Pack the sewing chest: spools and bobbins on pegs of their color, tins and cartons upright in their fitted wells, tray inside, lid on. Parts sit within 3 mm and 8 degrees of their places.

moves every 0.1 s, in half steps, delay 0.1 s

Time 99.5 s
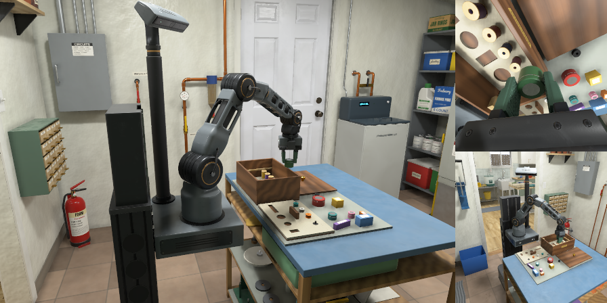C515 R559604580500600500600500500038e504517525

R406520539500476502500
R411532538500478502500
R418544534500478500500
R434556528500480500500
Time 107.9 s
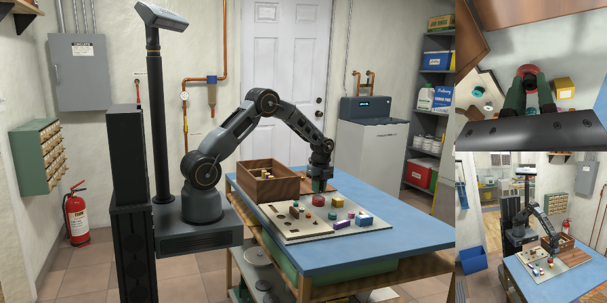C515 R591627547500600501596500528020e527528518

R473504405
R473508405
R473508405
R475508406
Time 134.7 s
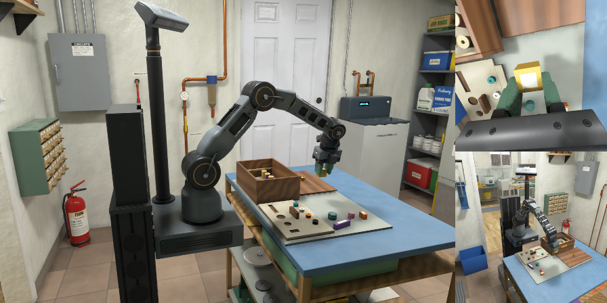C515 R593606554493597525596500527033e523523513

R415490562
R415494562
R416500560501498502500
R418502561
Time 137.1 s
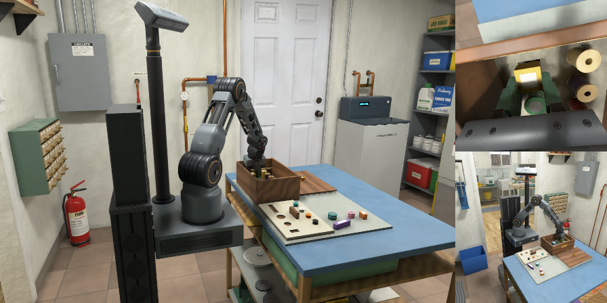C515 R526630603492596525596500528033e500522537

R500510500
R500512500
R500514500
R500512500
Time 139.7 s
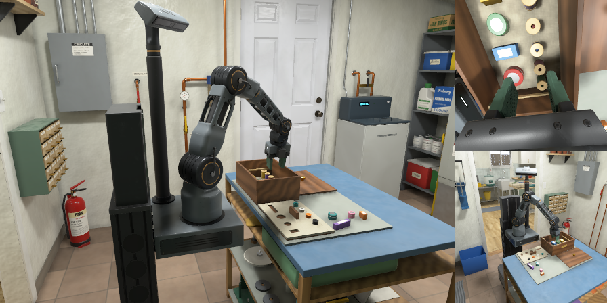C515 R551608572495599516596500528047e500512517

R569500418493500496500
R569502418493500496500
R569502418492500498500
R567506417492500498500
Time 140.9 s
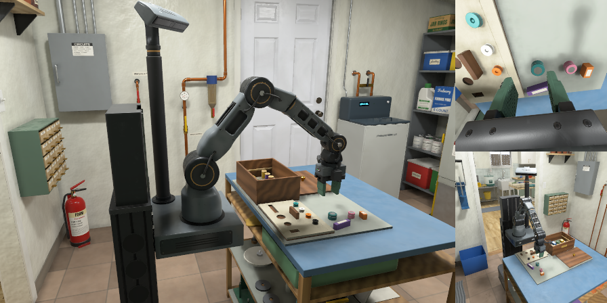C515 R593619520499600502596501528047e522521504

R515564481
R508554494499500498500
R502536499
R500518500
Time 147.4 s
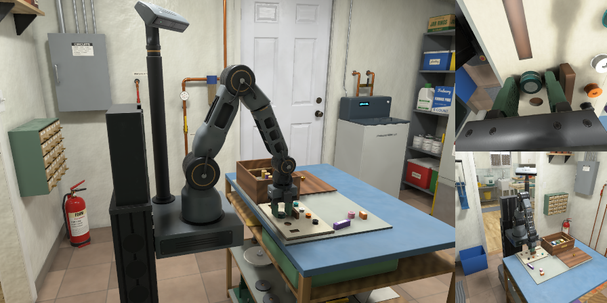C515 R548632514500600500596500528042e504510502

R526458502
R552474504500504500491
R579490504500506500500
R595500506500506500500
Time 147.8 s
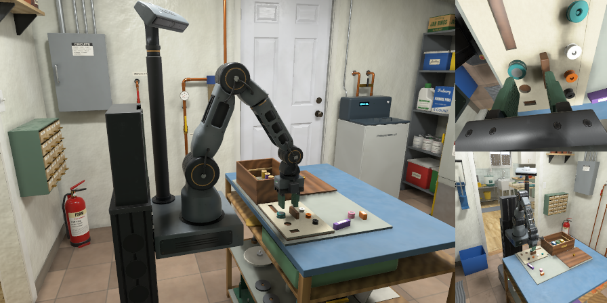C515 R556626515500600500597500526042e503510501

R599506507500508500500
R599508507500508500500
R599510507500508500500
R601510507500508498500
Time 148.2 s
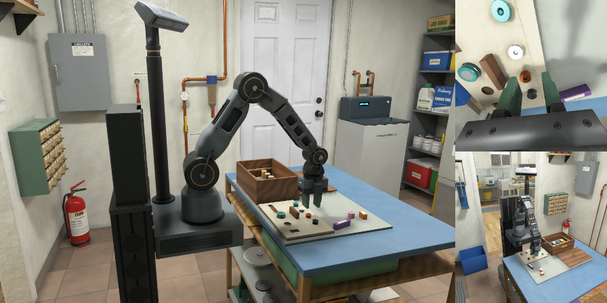C515 R581628516499600500598501519033e521519504

R601510507500506498500
R599510507500506500500
R597510507500508500500
R587508506500508498500
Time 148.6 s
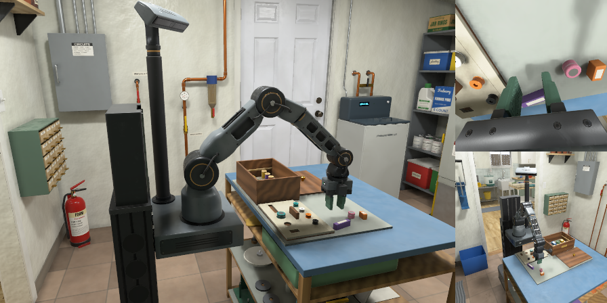C515 R601630517499600500599501515033e531528505

R570508506
R549508503500502498500
R526510502500502498500
R510510500
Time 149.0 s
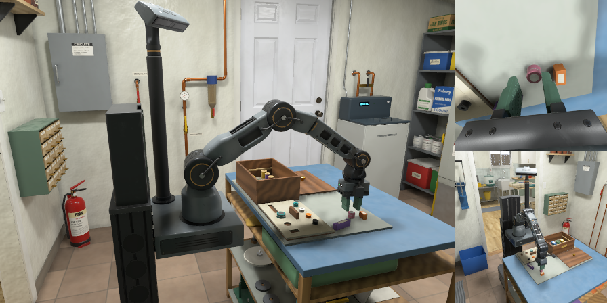C515 R614632518499600500599501511033e541541505

R502508500
hold
hold
hold
R500506500
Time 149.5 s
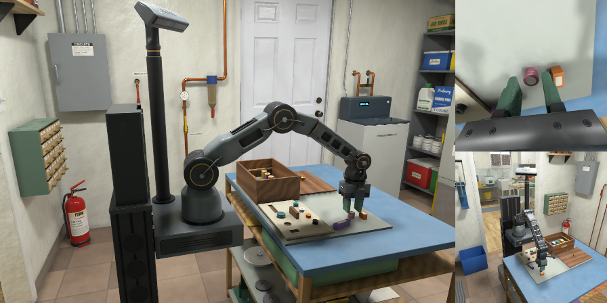C515 R615633518500600500599500511033e542542505

R500514500
R500518500
R500518500
R500512500
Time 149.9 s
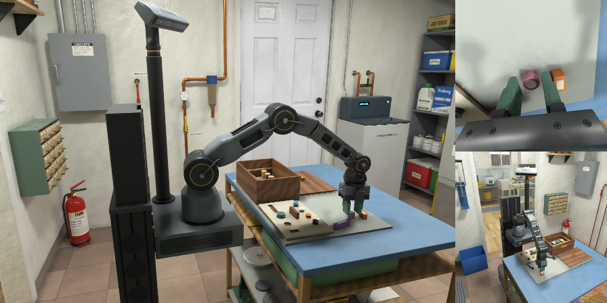C515 R615636518500600500599500511033e543543506

R500508500
hold
hold
R500500500500500500467
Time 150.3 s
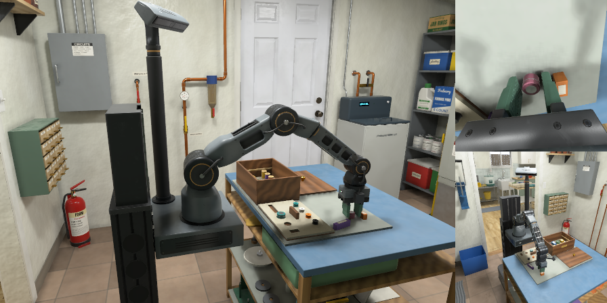C515 R615638518500600500599500511033e543544506

hold
hold
hold
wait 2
R498496500
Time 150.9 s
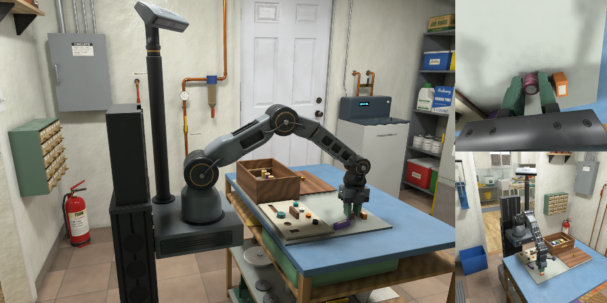C515 R615638518500600500599500511024e543544506

R484484496
R463470489
R437466481
R411470475
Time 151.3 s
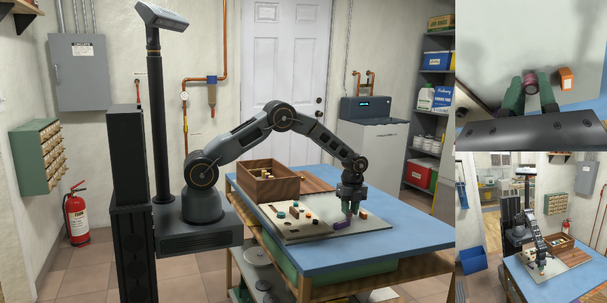C515 R611634517500600500599500511023e540539505

R400474472
R400476472
R400478472
R398480470
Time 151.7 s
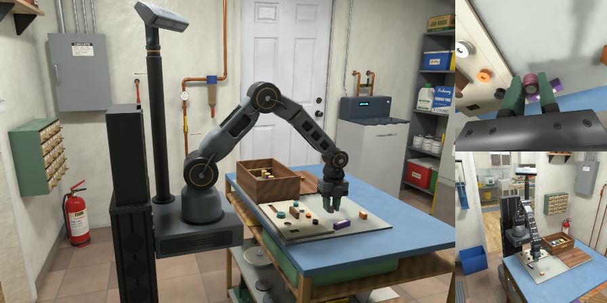C515 R590628512501600501599499511023e526523502

R398480470
R400484472
R402496473
R408510474
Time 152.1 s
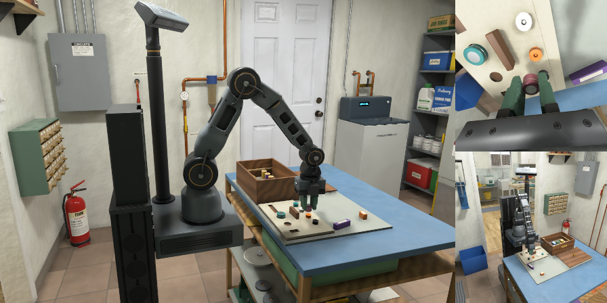C515 R568624505501600501599499511023e509512498

R433528480
R460540488
R482536496
R494524499
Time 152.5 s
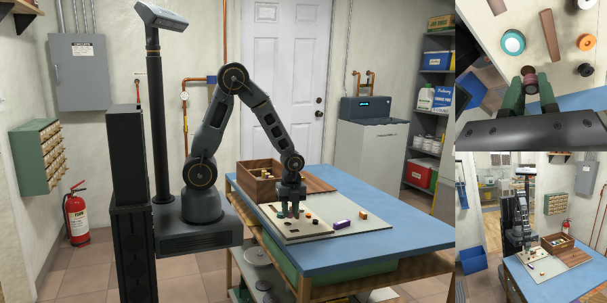C515 R552631501500600500599500511023e505510497

R500512500
R500506500
hold
hold
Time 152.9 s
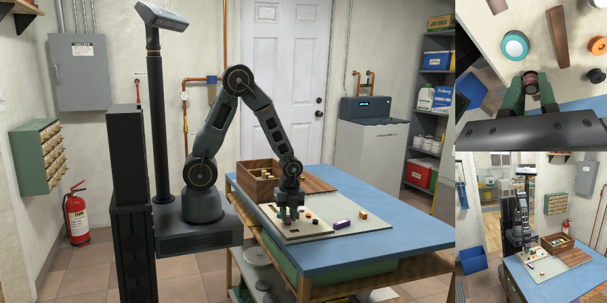C515 R552633501500600500599500511023e506511497

hold
R502502499
R502506499
R500510500
R500512500
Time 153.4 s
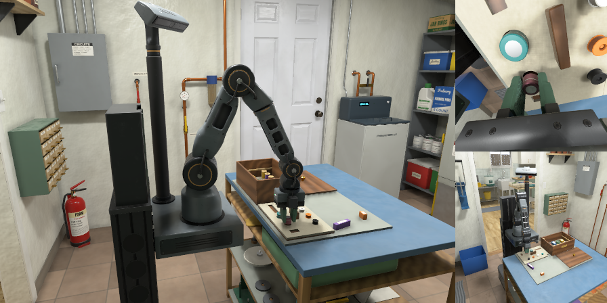C515 R552634501500600500599500511023e508512497

R500512500
R500508500
hold
hold
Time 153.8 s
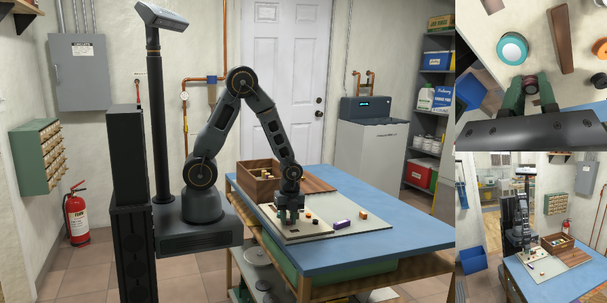C515 R552636501500600500599500511023e510512497

hold
R500500500500502500511
hold
hold
hold
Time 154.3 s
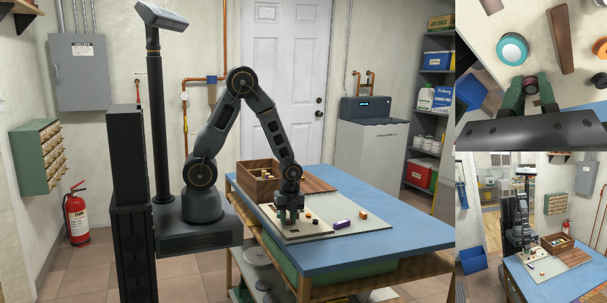C515 R552636501500600500599500510023e510512497

hold
hold
R500486500
R500464500
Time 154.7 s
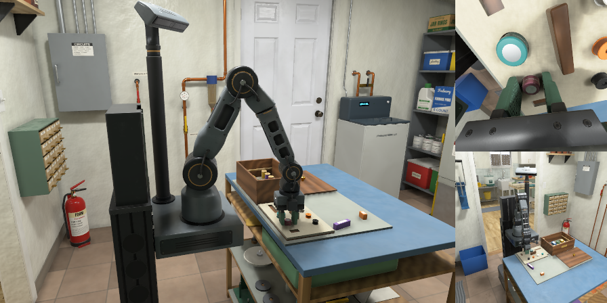C515 R552636501500600500599500510034e508512497

R512452503500498500496
R535458506
R565474513
R590490521
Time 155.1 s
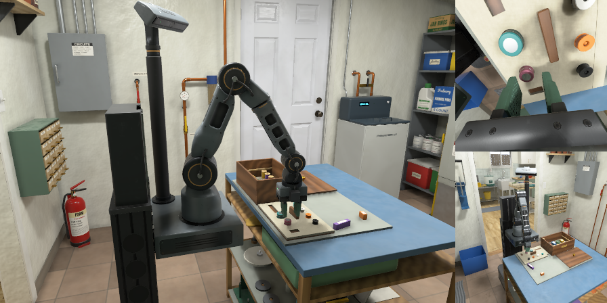C515 R556627502500600500599500511034e504510497

R601502524500498500500
R605508525
R605508525500498498500
R605508525
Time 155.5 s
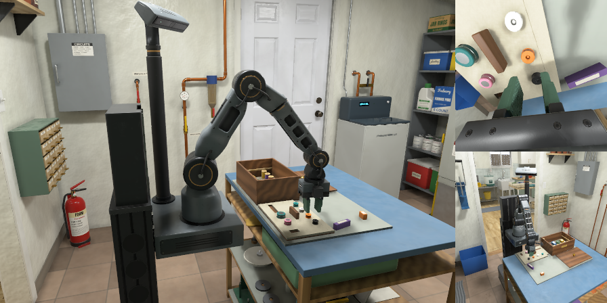C515 R577627506499600500599501512030e517517499

R605508525500498500500
R605510525
R607510525500498498500
R606508523
